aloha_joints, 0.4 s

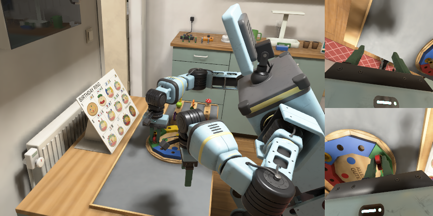R joints 126 1 -90 68 89 -89 -23, 574 41 68, 0 0 -100, 100 0 0, 18. L joints 146 79 -96 130 -79 98 -113, 391 353 150, 0 1 -100, 26 -96 -1, 80. Torso joints 250. Base. Camera 330 1111 781, 18 -88 -45, -98 -21 3
[2.542, 1.376, -1.680, 2.271, -1.380, 1.704, -1.970, 0.72, 2.191, 0.017, -1.579, 1.179, 1.557, -1.559, -0.410, 0.16, 0.250, 0.000, 0.000, 0.000]

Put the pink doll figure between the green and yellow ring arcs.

[2.545, 1.376, -1.678, 2.272, -1.378, 1.706, -1.969, 0.72, 2.286, 0.030, -1.548, 1.196, 1.631, -1.624, -0.403, 0.16, 0.249, 0.000, 0.000, 0.000]
